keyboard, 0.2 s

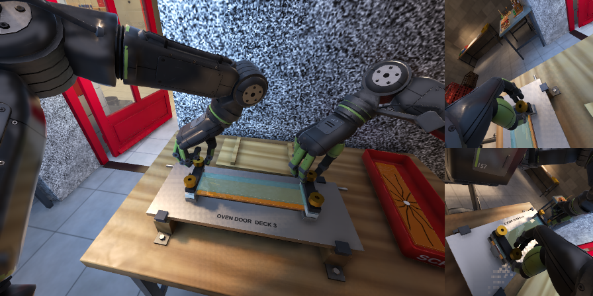R 203 297 300, -1 100 1, -96 -1 -29, 29, tips 15 25 124, 24 68 126, 7 69 126, -10 40 66, -21 39 60. L -63 297 348, 0 100 -1, 100 0 -1, 29, tips 15 -25 124, 24 -69 125, 6 -69 125, -10 -40 66, -21 -39 59. Base. Camera 430, 0 60 80, 100 0 0

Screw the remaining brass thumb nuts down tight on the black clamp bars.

R> s1 x1 L> s1
